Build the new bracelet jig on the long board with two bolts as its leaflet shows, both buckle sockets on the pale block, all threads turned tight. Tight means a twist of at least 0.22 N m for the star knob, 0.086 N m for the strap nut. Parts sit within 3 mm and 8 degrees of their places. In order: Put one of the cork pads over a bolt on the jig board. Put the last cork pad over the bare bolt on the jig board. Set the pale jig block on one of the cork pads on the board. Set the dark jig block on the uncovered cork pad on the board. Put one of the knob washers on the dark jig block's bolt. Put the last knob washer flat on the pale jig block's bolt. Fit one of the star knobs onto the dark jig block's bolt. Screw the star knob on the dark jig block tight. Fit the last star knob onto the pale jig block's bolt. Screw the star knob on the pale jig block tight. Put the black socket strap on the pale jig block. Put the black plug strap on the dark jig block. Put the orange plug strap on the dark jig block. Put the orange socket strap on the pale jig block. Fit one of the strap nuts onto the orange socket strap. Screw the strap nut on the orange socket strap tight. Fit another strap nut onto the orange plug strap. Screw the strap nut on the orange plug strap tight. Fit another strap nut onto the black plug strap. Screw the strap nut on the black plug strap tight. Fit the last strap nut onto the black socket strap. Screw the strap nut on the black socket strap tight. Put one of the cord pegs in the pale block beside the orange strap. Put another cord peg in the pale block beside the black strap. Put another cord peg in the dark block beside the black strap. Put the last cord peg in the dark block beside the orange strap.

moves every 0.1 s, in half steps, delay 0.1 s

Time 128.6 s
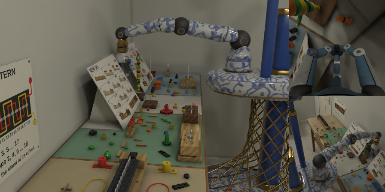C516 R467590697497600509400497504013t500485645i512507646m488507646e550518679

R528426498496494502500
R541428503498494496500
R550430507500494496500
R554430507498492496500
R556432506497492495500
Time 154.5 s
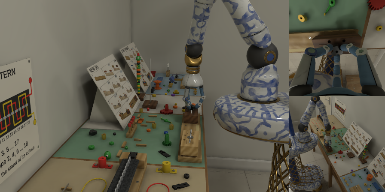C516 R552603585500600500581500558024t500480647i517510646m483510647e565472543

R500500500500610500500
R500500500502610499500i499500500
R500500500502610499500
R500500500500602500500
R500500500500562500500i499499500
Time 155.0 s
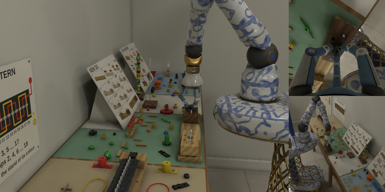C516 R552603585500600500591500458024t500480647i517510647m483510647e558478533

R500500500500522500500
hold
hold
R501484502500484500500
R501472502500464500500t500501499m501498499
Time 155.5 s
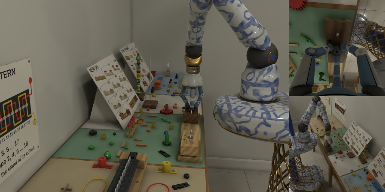C516 R552602585500600500582500443024t500480647i517510647m483510647e559478532

R500480500500434500500
R499494498500406500500t500499500i500501500m500501500
R500500500500394500500i501501500
R501500502500392500500
R500498500500392500500
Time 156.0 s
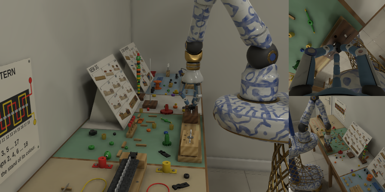C516 R552599585500600500598500518023t500480646i517510647m483510646e567470540

R500498500500392500500
R500500500500392500500
R500500500499392498500
R500500500499392498500
R500498500498394501500e516492524
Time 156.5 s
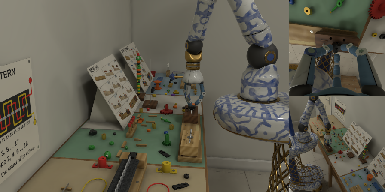C516 R552599585501600500534500594024t500480646i517510647m483510646e573467548

R500498500498394501500
R500500500500394500500
R500500500500394500500
R500500500498392501500
R500500500500392500500
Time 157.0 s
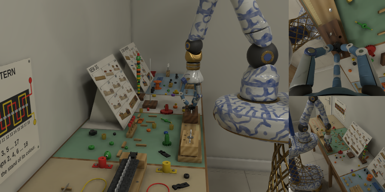C516 R552599585500600500436500577024t500480646i517510647m483510646e577465555

R500500500500394500500
R499498498499392498500
R500498500499394498500
R500500500500394500500
R500500500498394501500
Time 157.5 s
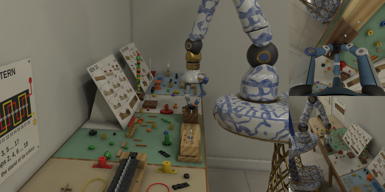C516 R552599585500600500401500483024t500480646i517510647m483510646e581464561

R500500500498394501500
R500500500500392500500
R500500500500394500500
R500500500500394500500
R500500500500392500500e507500510
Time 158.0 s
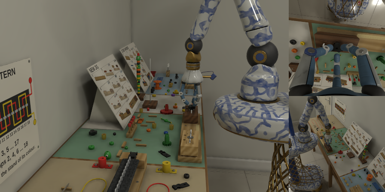C516 R552599585500600500464500407024t500480646i517510647m483510646e584464566

R500500500500392500500
R500498500500394500500
R500498500498394501500
R502500499498394501500
R502504499501400502500e514504529
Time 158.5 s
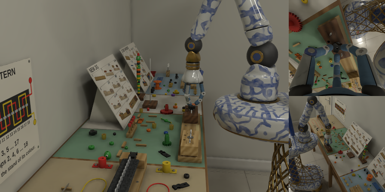C516 R552599585501600500563499422024t500480646i517510647m483510646e586464570

R500516500501438502500
R500524500500488500500e486514531
R497518499500546500500e487510515
R500506500500590500500e488502493
R500500500500608500500
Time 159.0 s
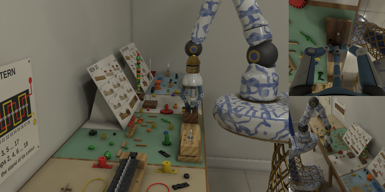C516 R552603585500600500572500431025t500480646i519510647m483511646e584466575

R500500500500612500500
R500500500500610500500i498501499m499499500
R500500500500612500500t500501500
R500500500500610500500
R500500500499608498500i498501500
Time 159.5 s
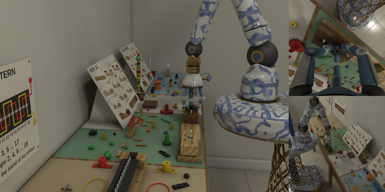C516 R552603585500600500474500403025t500479647i518510646m482510646e581466569

R500500500499610498500i497501500
R500500500502610499500
R500500500502610499500m501499500
R500500500500610500500t500501500
R500500500500608500500
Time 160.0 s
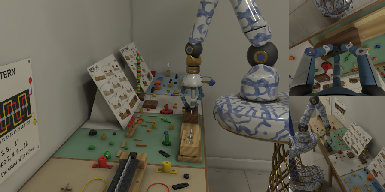C516 R552603585500600500403500476025t500480647i517510647m482510647e577466564

R500500500500608500500m501500500
R500500500500610500500
R500500500500610500500e482506471
R500500500500610500500
R500500500500608500500
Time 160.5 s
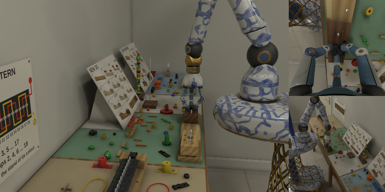C516 R552603585500600500432500573024t500480647i517510647m483511647e573467557

R501500502500610500500m501499500
R500500500502610499500
R500500500502610499500i499500500m500499500
R500500500500610500500
R500500500500610500500
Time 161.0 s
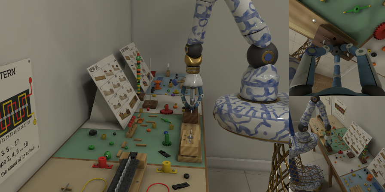C516 R552603585500600500531500595024t500480647i517510647m483510647e569469549

R500500500502610499500t500501499
R500500500502610499500i499499499m500499499
R501500502500610500500
R501500502500608500500
R500500500502610499500e475524457
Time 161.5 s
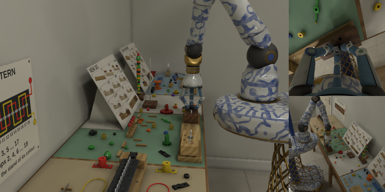C516 R552603585500600499598500519024t500480646i517510646m482510647e563473540

R500500500502610499500
R500500500500602500500
R500500500500562500500t500501500i499500500m501498500
R500500500500522500500
Ri499501500
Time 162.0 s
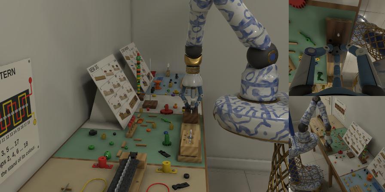C516 R552603585500600500582500442024t500480646i517510646m483511647e558478533

hold
R500498500500496500500
R502486499500484500500
R502474499500466500500
R500480500500434500500
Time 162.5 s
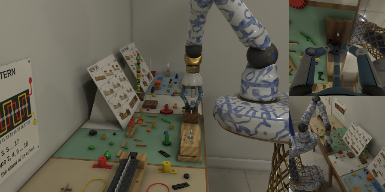C516 R552601585500600499586500449023t500481646i517510646m483509647e562475533

R498494501500404500500t500499500i501500500m500501500
R499500503500392500500
R501498502500392500500
R502498499500392500500
R500500500500392500500
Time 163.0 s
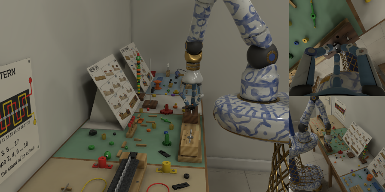C516 R552599585500600500592500540024t500480646i518510647m483510647e569469543

R500500500500392500500
R500498500498390501500
R500500500498390501500
R500500500500392500500
R499498498500392500500e510496517
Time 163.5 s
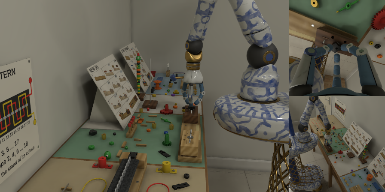C516 R552599585500600500510500599024t500480646i518510647m483510647e575466551

R500500500500392500500
R500500500499392498500
R500500500499390498500
R500500500498392501500
R500500500498392501500
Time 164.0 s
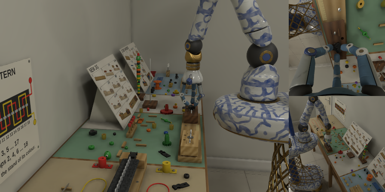C516 R552599585500600500419500558024t500480646i518510647m483510647e578465557

R500498500500390500500
R500498500500392500500
R500500500500392500500
R500500500500390500500
R500500500500390500500
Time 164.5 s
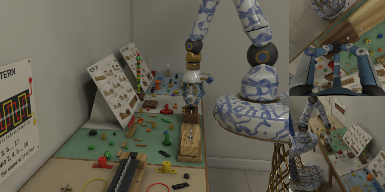C516 R552599585500600500409500458024t500480646i518510647m483510647e582464563

R500500500500390500500
R500500500500392500500
R500500500500392500500
R500500500498392501500e509502514
R500498500498390501500
